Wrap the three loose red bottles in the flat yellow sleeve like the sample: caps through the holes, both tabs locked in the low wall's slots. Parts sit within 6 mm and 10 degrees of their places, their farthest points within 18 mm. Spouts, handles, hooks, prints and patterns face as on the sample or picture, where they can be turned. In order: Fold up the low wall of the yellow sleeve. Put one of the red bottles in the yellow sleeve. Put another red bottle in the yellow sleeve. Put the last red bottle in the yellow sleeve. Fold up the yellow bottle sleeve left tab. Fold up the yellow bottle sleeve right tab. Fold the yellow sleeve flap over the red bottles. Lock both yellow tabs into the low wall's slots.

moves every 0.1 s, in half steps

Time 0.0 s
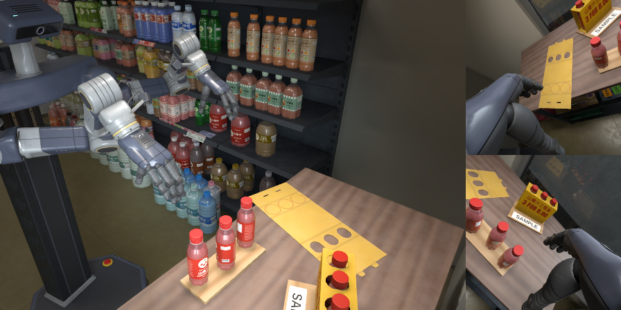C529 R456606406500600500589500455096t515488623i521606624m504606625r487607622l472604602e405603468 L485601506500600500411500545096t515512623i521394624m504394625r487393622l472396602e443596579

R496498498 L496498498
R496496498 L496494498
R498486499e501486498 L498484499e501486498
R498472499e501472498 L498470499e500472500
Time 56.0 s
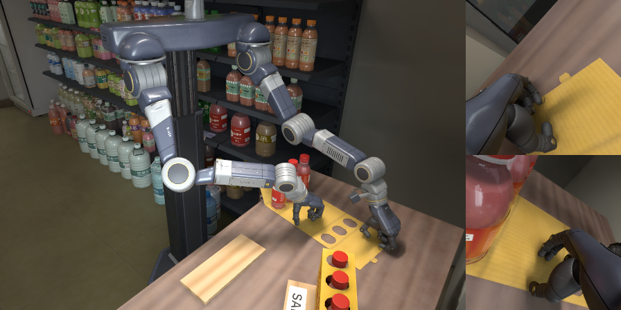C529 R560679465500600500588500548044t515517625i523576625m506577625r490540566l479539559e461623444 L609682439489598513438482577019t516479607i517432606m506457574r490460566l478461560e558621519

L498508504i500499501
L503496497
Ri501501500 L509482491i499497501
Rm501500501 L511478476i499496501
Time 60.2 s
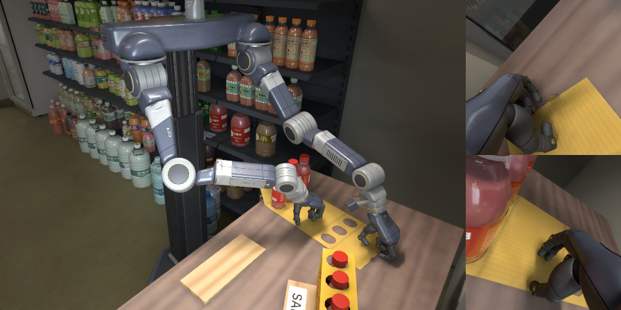C529 R560679464500600500588500548043t515518625i524576626m506576626r490540566l479539559e461623444 L605682431488598514439482577021t516479607i517428607m506457574r490460566l478461560e558617512

Ri500499500
hold
Rt502498500 L495504502499500497500
Rm500501500 L491510505
Rt502497500i500500499 L491508511
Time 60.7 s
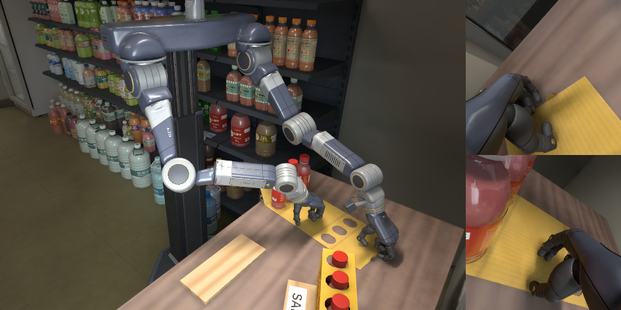C529 R560679464500600500588500548043t515518624i524576626m506576625r490540566l479539559e461623444 L604683431489599513438483577021t516479607i517428607m506457574r490460566l478461560e557618513

L490500513
L491492509
L495480506i500501500
L496468505i500503500
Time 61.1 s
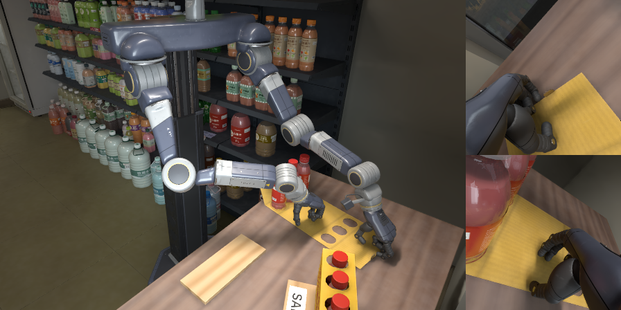C529 R560679464500600500588500548043t515518624i524576625m506576625r490540566l479539559e461623444 L603682432490599513438483577023t516479607i516425608m506457574r490460566l478461560e556620516

L494462508
Rt501497501 L491458511i500504499
L489458515i500505499
L485462519i501507498
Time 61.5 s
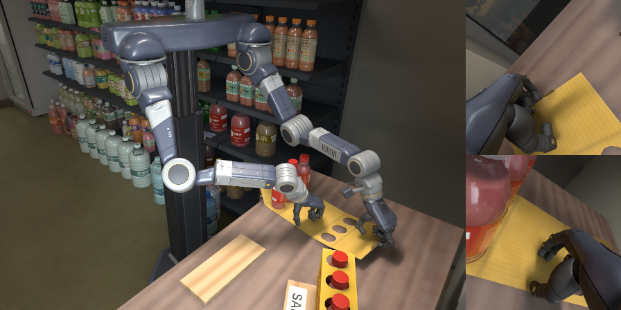C529 R560679464500600500588500548043t515518624i524576625m507576625r490540566l479539559e461623444 L601672434490599513438484577024t516479607i516423609m506457574r490460566l478461560e556622518

L483466523
L480472524i501509498
Rt501496501m499501501 L481480522i501509498
L496500505505500504500i501508498
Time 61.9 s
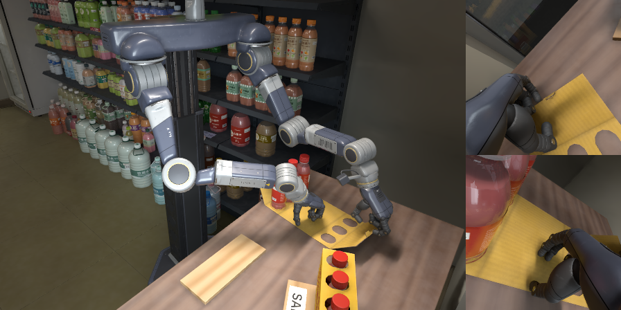C529 R560679464500600500588500548043t515518624i524576625m506576625r490540566l479539559e462623444 L599665437490599513438484577022t516479607i516427608m506457574r490460566l478461560e555624522

L512520483508500506500
L522540471510500507500
L525554465510500507500i500502500
L520560472506500505500i500501500
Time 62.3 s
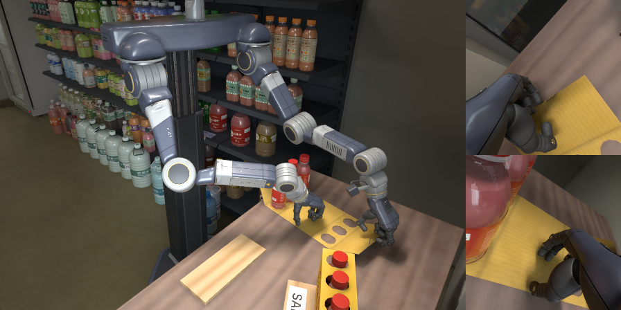C529 R560679464500600500588500548043t515518625i524576625m506576625r490540566l479539559e462623444 L602673433485597519439475575019t516479607i517432606m506457574r490460566l478461560e559616512

L513556482i499498501
Rt502496500m501502500 L506536492i499496501
Li499496501
L500500500
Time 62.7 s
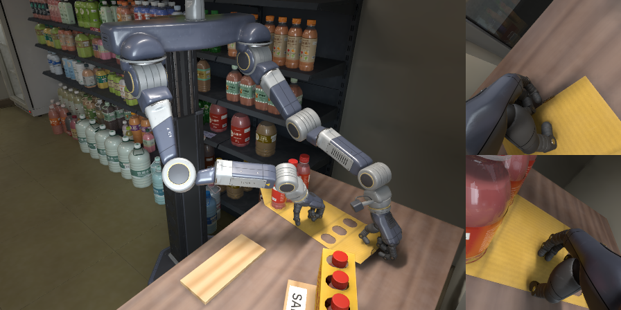C529 R560679464500600500588500548043t515518624i524576625m506576625r490540566l479539559e462623444 L604681430484597520439474575021t516479607i517429607m506457574r490460566l478461560e559611507

Rm500501501
Rt501495501
Ri499500501 L499500502
L496506505
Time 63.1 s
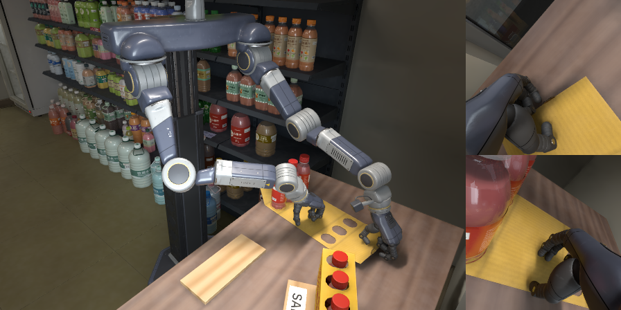C529 R560679464500600500588500548043t515518624i524576625m506576625r490540566l479539559e461623444 L604681430484597520439475575021t516479607i517428608m506457574r490460566l478461560e559611507

Rm500502501 L494508508
L492506512
L489500515
Ri500501500 L487494514
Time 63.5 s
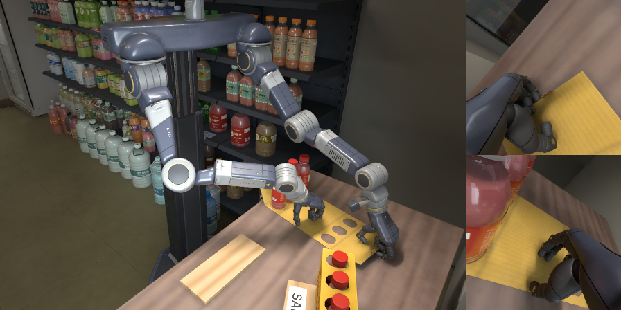C529 R560679464500600500588500548043t515518624i524576626m506576625r490540566l479539559e461623444 L603682432484597520439475575021t516479607i517428608m506457574r490460566l478461560e558615510

L488488512
L493480510
L493468510
L490458513
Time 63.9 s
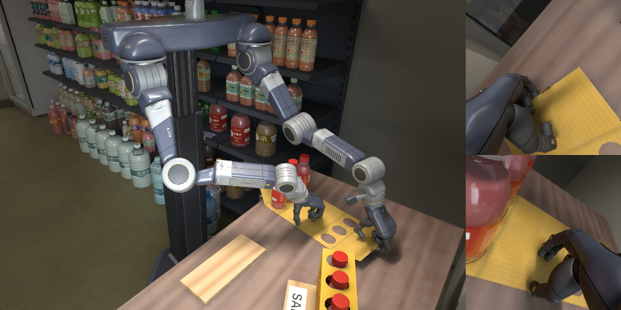C529 R560679464500600500588500548043t515518624i524576626m506576625r490540566l479539559e461623444 L601678434484597520439475575021t516479607i517427608m506457574r490460566l478461560e557618514

L485452518
Ri500501499 L481452522
L477456527e503512523
L475462530e499514526
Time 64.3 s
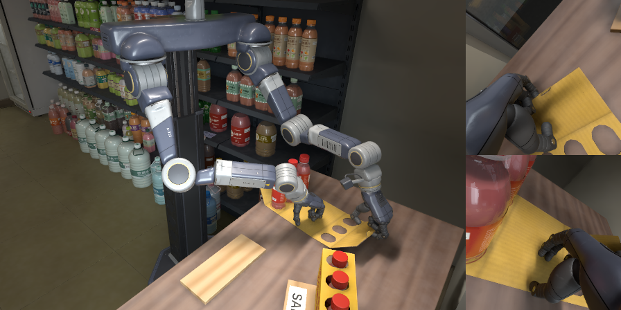C529 R560679464500600500588500548044t515518624i524576625m506576625r490540566l479539559e461623444 L598668438485597520439475575022t516479607i516426608m506457574r490460566l478461560e557622519

L474468532
Ri500499501 L477478527i500503499
L483488519i501504499
Rt501495500 L491496509m500499501
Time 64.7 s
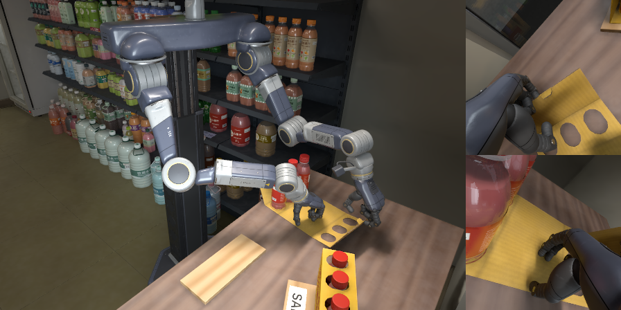C529 R560679464500600500588500548044t515518624i524577625m506576625r490540566l479539559e461622444 L593662444485597520439475575022t516479607i516425608m506457574r490460566l478461560e555625523

Li501504499
hold
Rt501495501
Rm500503500 Lt501495500i500501499
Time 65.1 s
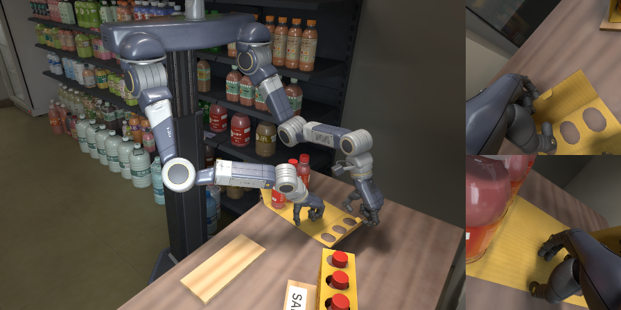C529 R560679464501600500588499548044t515517624i524576626m506576625r490540566l479539559e461623444 L593661445484597520439475575022t516479607i517427608m506456574r490460566l478461560e555625524

hold
hold
L500500500498500499500i500501500
Lt500499500
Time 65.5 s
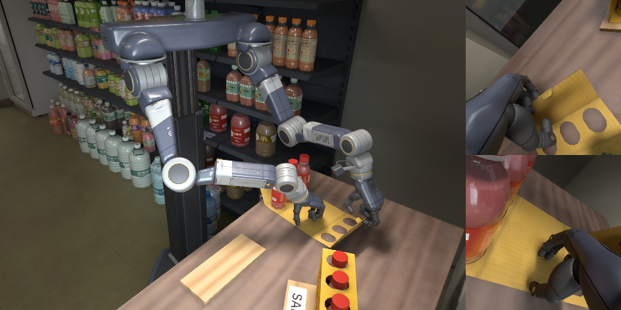C529 R560679464500600500588500548045t515517624i524576626m506578625r490540566l479539559e461622444 L593662445485597519439475575018t517474607i516426608m506456574r490460566l478461560e555625524

Lt500499500i500501500
Rm500499501 L500500500498500499500t499501499i500503499m500500499r500500499l501500499
L500502500t500497498i501508497m500501497r500500497l501500498
Ri500500499m500499500 Lt500491496i502513495m500500497l501500497
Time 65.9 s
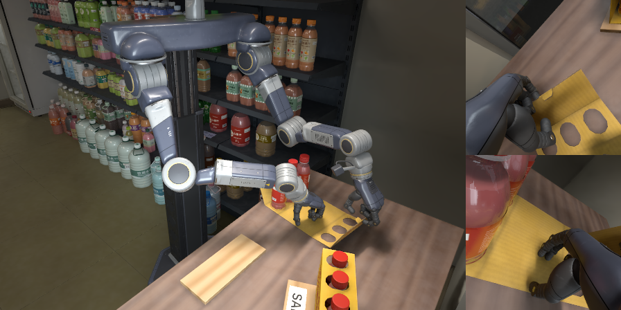C529 R560679464500600500588500548045t515517625i524576626m506578626r490540566l479539559e461622444 L593662445485597519439476576014t517472605i517430607m506457572r490460564l479461559e555626524

Rm500499500 L499500502498500499500t501490496i502513495m500500497r500500497
Ri500501500 Lt501491497i502511496m500500497r500500497l501500497
Rt501496500m500498500 L498500499t501493498i501509497m500500497r500500497
Rt501500500 Lt501495499i501507498m500500497r500500497l500500498
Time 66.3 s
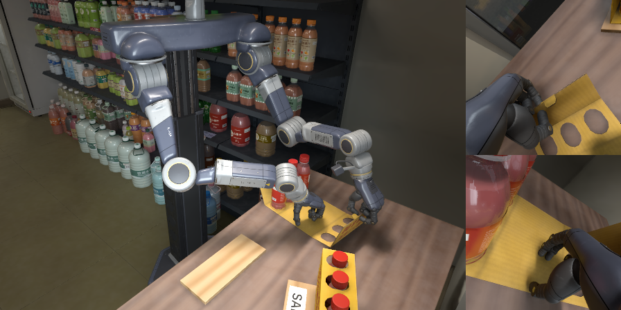C529 R560679464500600500588500548045t515517624i524577625m506578625r490540566l479539559e462622444 L593662445485597518439477576000t518461602i519440604m506457568r490460561l479461556e554626524

Rt500506499i500497500m500496499r500500498l500501498 L498500499t501495499i501506498m500500497r500500497l500500498
Rt500508499r500500497l501500497 L497494503497502497500t501495499i501506499m500500497l500499498
Rr500500497l501501497 L491482509492502494500t500494499i501507499m500499498r500499497l500499498
Rt500506500r500500497l501501498 L484470517489500491500t500493498i501508498m500499498l500499498
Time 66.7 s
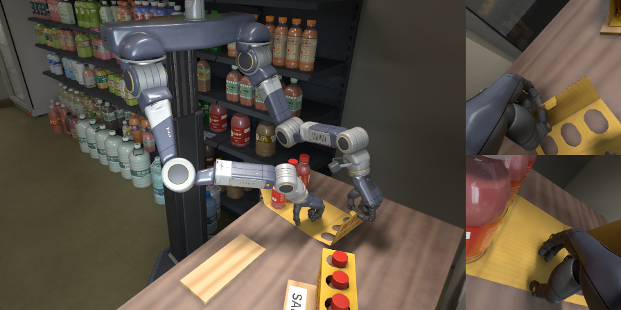C529 R560679464500600500588499548043t515518624i524578625m506574624r490540563l479540556e461623444 L593659446488598514439482577000t518458603i519444605m506456564r490459558l479460553e553627526

Rt500504500r500500497l500500498 L478464523485500489500t501492496i502509496m500499499
Rm500501501l500500498 L476466529482500485500t501490495i502511495r500499499l500499499
Rt500502500i500497500r500501498l500500499 L472470533478500481500
R493510501i500498500r500501500l500500501 L469474534476500480500i500511494r499498499l500499499
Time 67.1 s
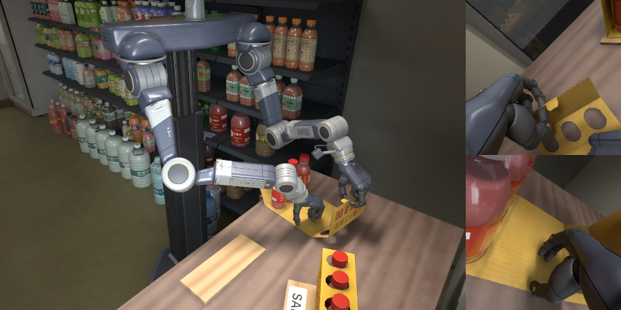C529 R560679464500600500588500548043t515518624i524577625m506575625r490541560l479540554e461623444 L588652452501600499437502578000t519458605i521444607m506455563r490458556l478459551e545634536

R487494499t500501500m500501500r500501501 L472480531479500484500t501489493i500512493
R481476494504504502500r500500502l500500502 L481486522483500488500
R475456487512514503500t500498500i500500499m500501500r500500502l500500502 L490492513
R466446478520524509500i500501500r500500502 L494494508499500497500
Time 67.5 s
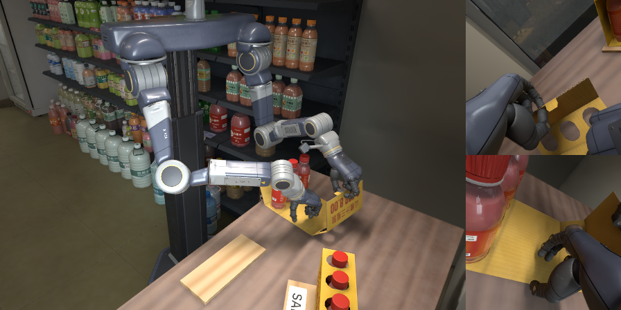C529 R556674463499600504590499543041t515519624i524575625m506576625r490541562l478540556e457623443 L585650455508599489438514577000t518458605i519444607m506455563r490457556l478458551e535639544

R456442471529536513500r500500502l500500502e463502485 L491490509495500496500
R452438469535544516500r500500502 L487486514492500494500
R452434469536546517500r500500502l500500502 L484482517491500491500
R460432468538548517500 L483482519491500491500
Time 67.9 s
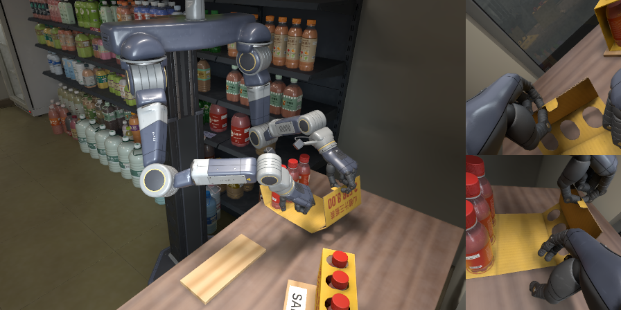C529 R546659456493594534600504509044t515517624i524577625m506576625r490541565l478540559e448625441 L583646458514597483439522576000t518458605i519444607m506455563r490457556l478458551e530640547

R469430471538548517500r500499501 L485482519490500493500
R479428473538546517500 L485482518490500493500
R490426473536546518500l501499500 L485482518489500491500
R496424474536546518500 L485480518489500491500
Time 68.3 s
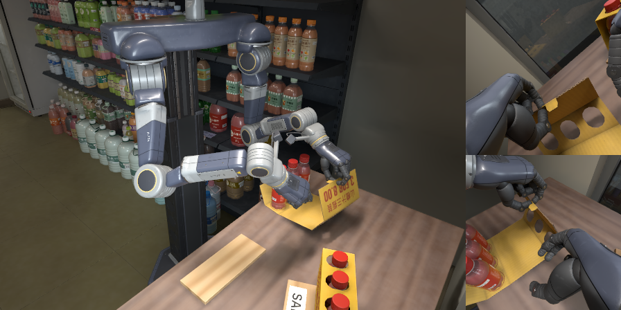C529 R542642450499580560595519476044t515517624i524577625m506576625r490540566l479539559e446624440 L580642461520595475441532574000t518458605i519444607m506455563r490457556l478458551e522641552

R498426479535542516500e506482478 L485482518490500493500
R501438483529536513500e505482480 L490486513494500495500
R501456487520526509500 L493492506497500497500
R501474494511516505500 L497498503
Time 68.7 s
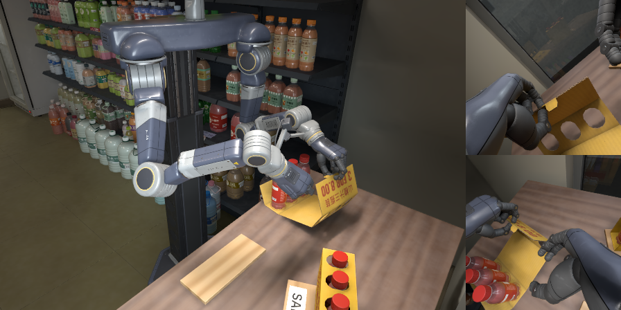C529 R543630447508568573586532460044t515517624i524577625m506576625r490540566l479539559e447621436 L578640463523593471442537572000t518458605i519444607m506455563r490457556l478458551e516641555

R498490499505506502500
hold
R499498502
hold
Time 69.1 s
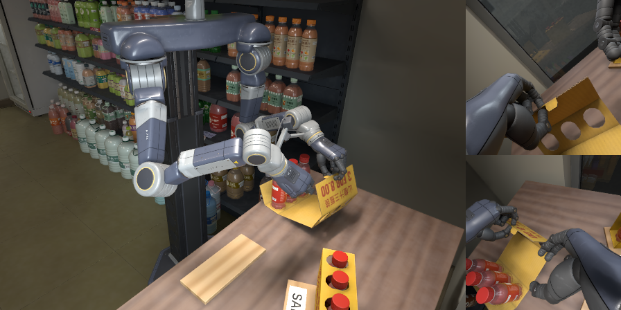C529 R543629447509566574584534459044t515517624i524577625m506576625r490540566l479539559e447621436 L578640463523593471442537572000t518458605i519444607m506455563r490457556l478458551e516641555

hold
hold
R499500502
hold
R498500504
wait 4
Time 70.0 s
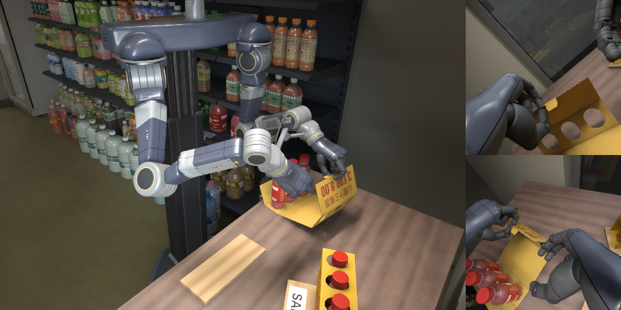C529 R543629447509566574584534459044t515517624i524577625m506576625r490540566l479539559e447621436 L578640463523593471442537572000t518458605i519444607m506455563r490457556l478458551e516641555

L500498500
L501498498 B498500500
L504498495 B496500500
L505498494 B494500500
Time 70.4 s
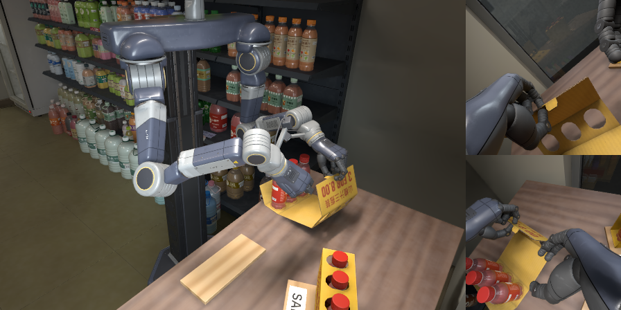C529 R543629448509566574584534459044t515517624i524577625m506576625r490540566l479539559e446621437 L579640463523593471442537573000t518458605i519444607m506455563r490457556l478458551e517641555

L506498492 B493500500
L509500489 B491500500
L511500485 B490500500
L512498483 B488500500
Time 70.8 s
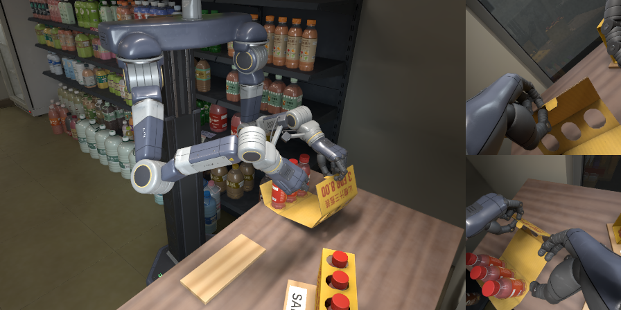C529 R540629451509566574584534459044t515517624i524577625m506576625r490540566l479539559e444621440 L579640463523593471442537572000t518458605i519445607m506455563r490457556l478458551e518641556

L515498482 B487500500
L515498481 B486500500
L516498479 B486500500
L519498478 B485500500
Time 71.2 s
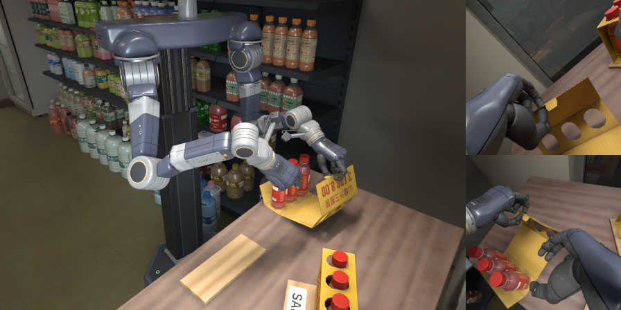C529 R536629456509566574584534459044t515517624i524577625m506576625r490540566l479539559e440621445 L579640463523593471442537573000t518458605i519445607m506455563r490457556l478458551e520641557

L520498476t502489494i503512491 B484499500
L520498476 B484499500
L517498477 B484500500
L517498477 B484500500
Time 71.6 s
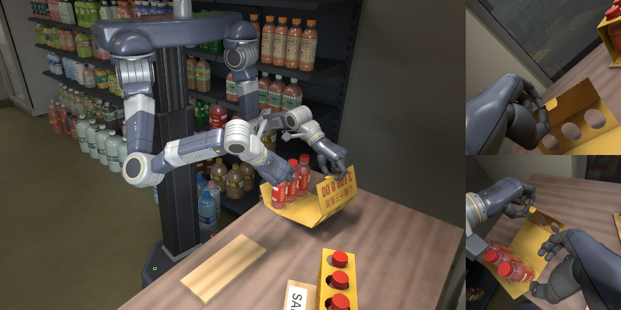C529 R531629462509566574584534459044t515517624i524577625m506576625r490540566l479539559e436621450 L579640463523593471442537573000t518458605i519444607m506455563r490457556l478458551e522639558

L517498477 B485500500
L516498479 B486500500
L516498479 B486500500
L515498481 B487500500
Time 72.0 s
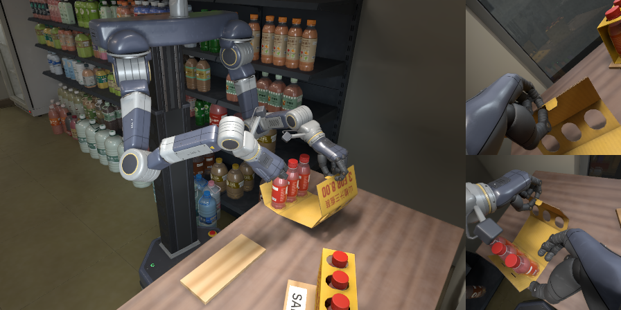C529 R528629467509566574584534459044t515517624i524577625m506576625r490540566l479539559e432621455 L579640462523593471442537573000t518458605i519444607m506455563r490457556l478458551e523638560

L511498485 B488500500
L510498487 B490500500
L510498487 B491500500
L507500490 B493500500
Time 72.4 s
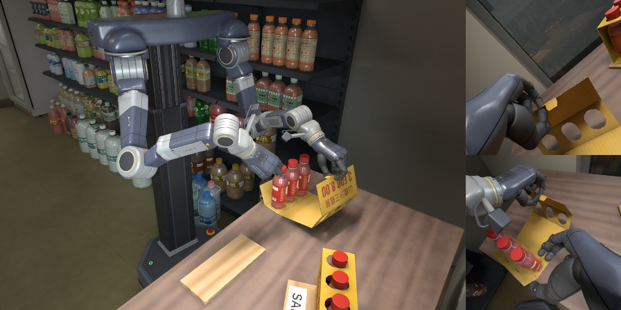C529 R525629470509566574584534459044t515517624i524577625m506576625r490540566l479539559e429621459 L579640463523593471442537573000t518458605i519444607m506455563r490457556l478458551e523636561

L505500494 B495500500
L503498497 B497500500
L501498498
hold
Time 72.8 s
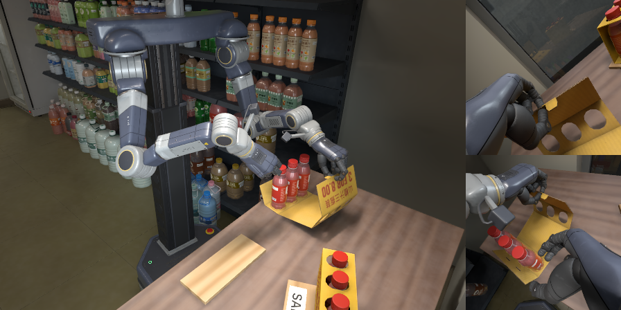C529 R524629471509566574584534459044t515517624i524577625m506576625r490540566l479539559e428621460 L579640462523593471442537572000t518458605i519444607m506455563r490457556l478458551e523636561

hold
hold
hold
R498500505512510508500t500505500i500495500m500495500 L490490513495500496500
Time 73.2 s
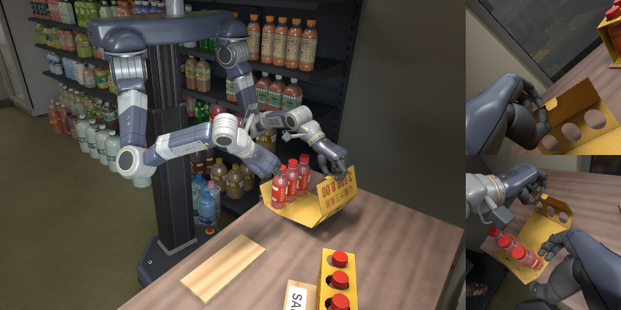C529 R524629471510566575584535458043t515518624i524576625m506576625r490540566l479539559e428621460 L579640463524593471442538572000t518458605i519444607m506455563r490457556l478458551e523636561

R496502509524522515500t500510500i500490500 L479482526491500491500
R494504513531528519500t500504500i500495500m500495500 L469476539483500488500
R493504515535532520500t500503500i500495500m500495500 L460470550479500484500
R493504515536534523500i500499500m500498500 L455466556478500481500
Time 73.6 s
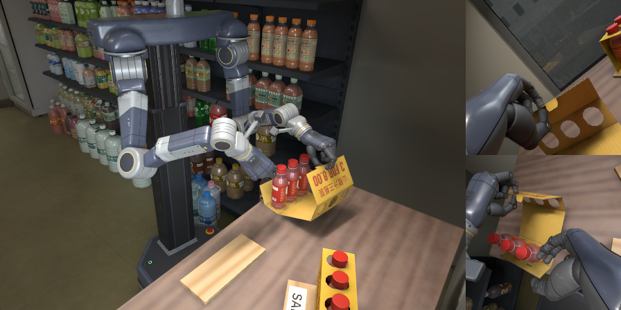C529 R524629474519548586566558453029t515524624i524568625m506569625r490540566l479539559e428623463 L572634471533585459447553566000t518458605i519444607m506455563r490457556l478458551e512640570

R493506515536534523500t501506499i500496499m500498499 L454466558476500480500
R493506515536534523500t500502500i500498500m500498500 L454472558475500482500
R493506515536532523500t500504499i500497499m500497499 L451480559475500482500
R493504515536532523500t501511498i499494499m500494499r500500498l500501498 L450486561474500479500
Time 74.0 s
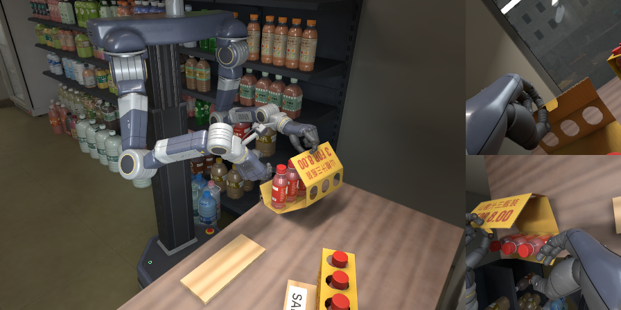C529 R523630477535528589542580458022t515528623i524565625m506566624r490540566l479539559e427627467 L562628483545570444456572554000t518458605i519444607m506455563r490457556l478458551e489640583

R493504516536534523500t500501500i500499500m500499500r499500500l500501500e490514517 L448490562474500479500
R493504516536534523500t500505499i500498500m500498500r500501499l500500499 L448498562474500479500
R493504516537534521500t499494502i500504501m500503501r500500501l500500501 L449506563473500481500
R494504517537532521500i500503501r500500501 L452512562473500481500
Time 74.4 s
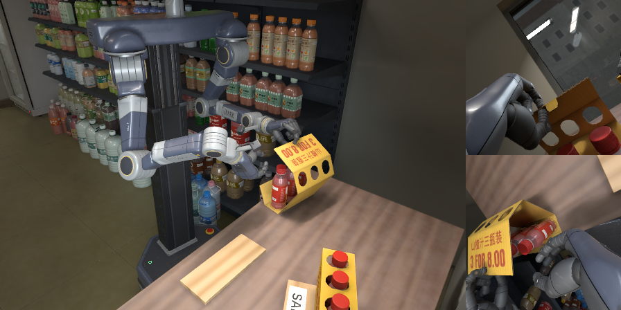C529 R523630480555512583518595475019t515531624i523564625m506565625r490540565l479539559e424631473 L551626497555549432469587538000t518458605i519445607m506455563r490457556l478458551e472631602

R494504517536532523500l500500501 L452516562476500480500
R494504519536534523500t500498500 L454520558476500480500
R494504519536534523500 L457522555477500483500
R494502517533528519500 L466518541482500487500
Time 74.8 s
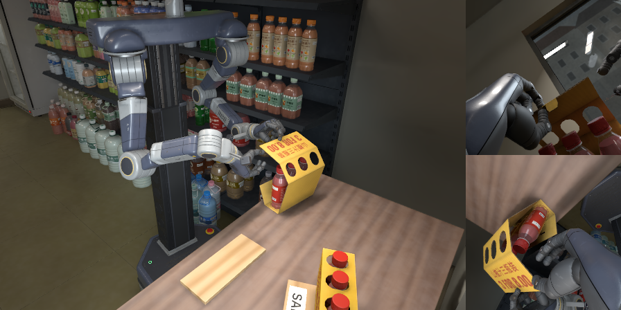C529 R522631483573502569498600500023t515528624i523566626m506566625r490540566l478539559e422635480 L542629509560529426482596523000t518458605i519445607m506455563r490457556l478458551e468621615

R496500514526522516500 L479514528489502491500
R497500507514512508500 L490508513494502495500
R498500504 L496504505
R499498502500500500500
